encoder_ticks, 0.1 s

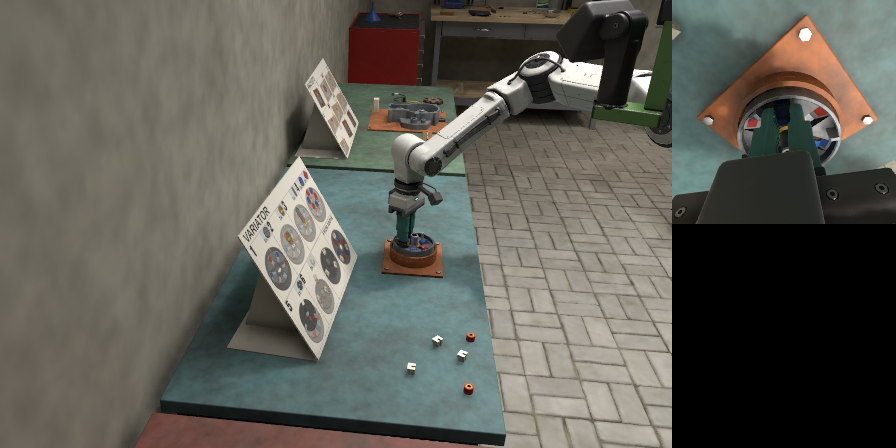R joints 42 90 -122 95 86 -58 62, 874 -62 62, 0 0 -100, -14 -99 0, 13. Torso joints 540. Base. Camera 362 1235 799, 43 -78 -46, -87 -49 1
2531,3067,665,3130,3029,1383,2755,13,540,0,0,2048

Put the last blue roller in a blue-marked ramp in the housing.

2530,3063,663,3126,3025,1385,2755,0,541,0,0,2048
